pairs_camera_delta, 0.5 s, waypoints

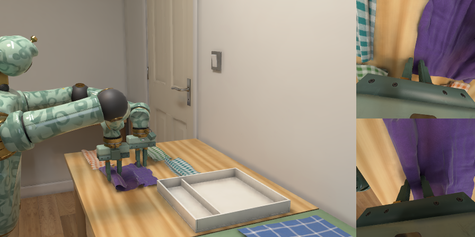R -236 214 1387, 0 98 21, 92 -9 39, 27. L -150 186 1544, 1 98 19, -92 8 -39, 16. Base. Camera 521, -1 -98 -21

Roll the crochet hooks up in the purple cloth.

R: position x=+1 y=+1 z=+1 rotation rx=-0.1 ry=+0.0 rz=+0.0 grip=-1 | L: position x=-2 y=+3 z=+0 rotation rx=-0.3 ry=+0.0 rz=-0.2 grip=-7 | base forward=+0 left=+0 turn_left=+0.0
